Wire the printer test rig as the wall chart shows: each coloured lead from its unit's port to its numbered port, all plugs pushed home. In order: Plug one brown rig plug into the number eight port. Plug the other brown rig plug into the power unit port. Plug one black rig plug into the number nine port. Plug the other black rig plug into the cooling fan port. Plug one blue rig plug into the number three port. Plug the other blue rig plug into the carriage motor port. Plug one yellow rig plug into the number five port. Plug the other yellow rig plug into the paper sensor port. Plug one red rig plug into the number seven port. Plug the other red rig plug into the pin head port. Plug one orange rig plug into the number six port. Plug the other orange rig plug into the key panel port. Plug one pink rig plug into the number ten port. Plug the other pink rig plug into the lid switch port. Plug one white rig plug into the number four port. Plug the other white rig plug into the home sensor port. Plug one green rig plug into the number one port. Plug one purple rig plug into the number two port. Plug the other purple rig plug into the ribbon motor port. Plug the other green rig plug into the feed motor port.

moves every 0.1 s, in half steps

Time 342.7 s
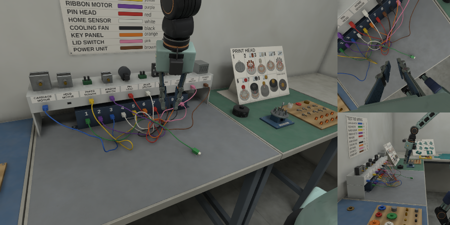C529 R507569388500597523600500501025e540446310

R521526501497570500500
R520526500497568500500
R521526501497568500500
R521528501497570500500
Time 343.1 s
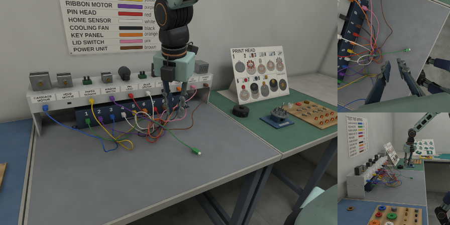C529 R512575388511598517587499451025e532449313

R524528501497568503500
R524526501497568503500
R523526502499568501500
R523528502499568501500
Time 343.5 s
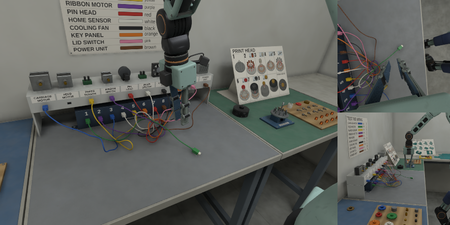C529 R517581388516598509551499414025e525454318

R524530501499568504500
R524530501499568504500
R524530501500568503500
R523530502500566503500
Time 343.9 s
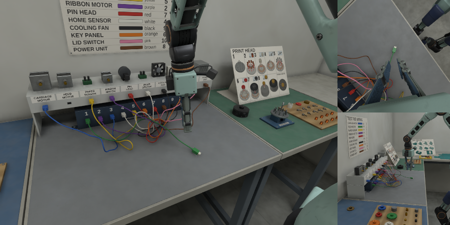C529 R522587388516599499501499400025e521459323

R523530502502564504500
R526532502502564504500
R521530501500556503500
R516526501501542501500
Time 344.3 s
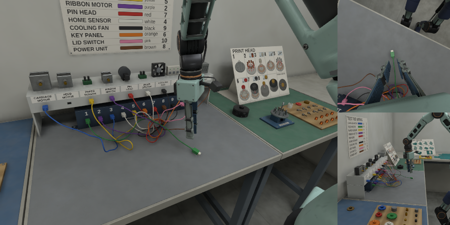C529 R527594389512599493457499410025e519464329

R511524500501524501500
R510524498501512501500
R506516500
hold
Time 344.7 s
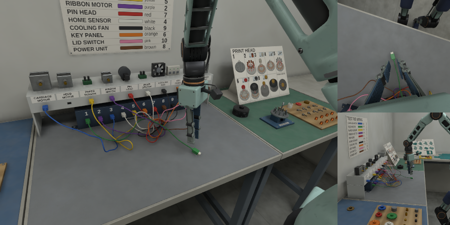C529 R528598389511599493449499414025e518466331

hold
hold
hold
R507512496500498500500
R511526491500496500500
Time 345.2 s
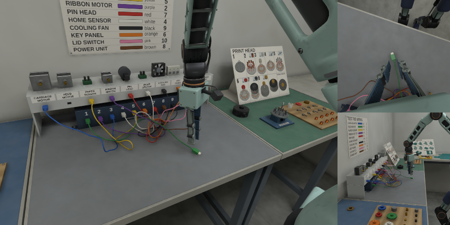C529 R529600388511599493450500413025e518466331

R511538491
R508544494
R506538497
R503526500
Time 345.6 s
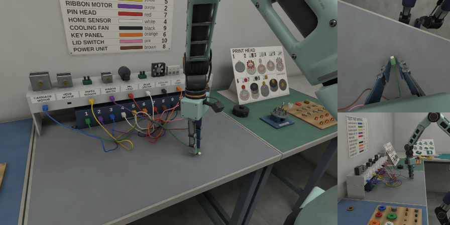C529 R531608387511599493451499413025e518470335

R500512500500498500500
R500504500
hold
R500500500
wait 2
R500500500500500500475
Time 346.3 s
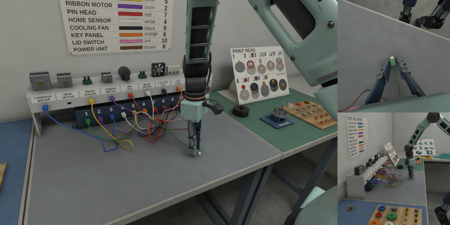C529 R531609387511599493452499412025e518471336

hold
hold
hold
hold
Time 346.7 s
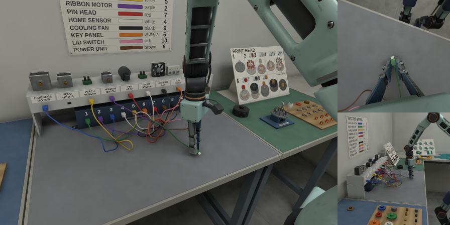C529 R531609387511599493452499412015e518471336

hold
R500488500
R499468501
R490446502499492499500
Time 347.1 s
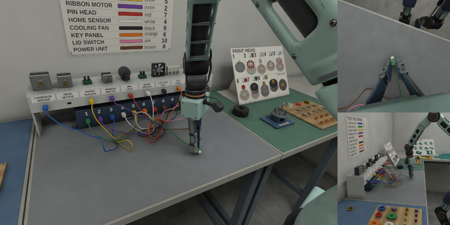C529 R531606387511599493452499412015e518469335

R477426500498478496500
R460420501498462493500e503462453
R442424503498450493500e501470456
R429436504498444493500
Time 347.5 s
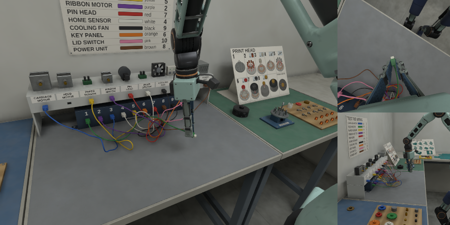C529 R523590388516599496476500403015e518462325

R419444503498440493500
R415456505498442493500
R408460506500440494500
R404468505501442493500
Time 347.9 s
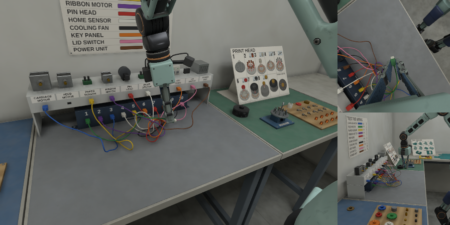C529 R504579389521598504522499402015e515460318

R405472503503444494500
R404478505503444494500
R400482506504442496500
R401486508504442496500
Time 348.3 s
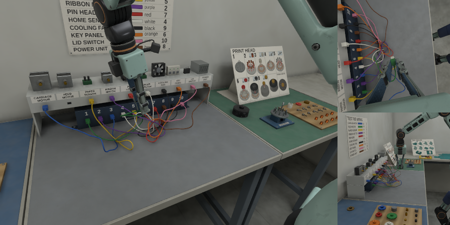C529 R482573390522596516561499421015e509463315

R401488508504442496500
R400492509504442498500
R400498509506442500500
R401502511507442498500
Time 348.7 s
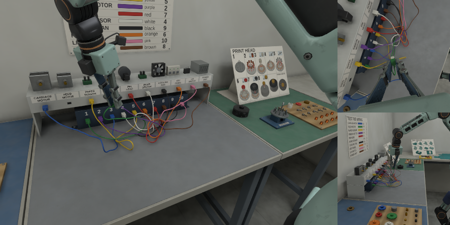C529 R460572392515595527589499455015e504467315

R403504512507440498500
R406508515506440500500
R410512516506440503500
R417518517507440504500
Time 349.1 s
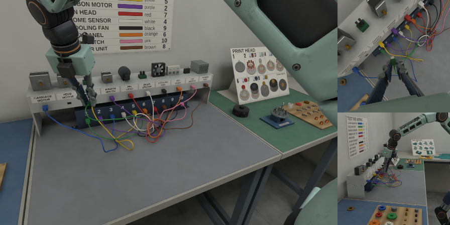C529 R439573396502594535600498499015e499473318

R424522519507440504500
R438524521506446503500
R452524521506454503500
R466520520503468503500
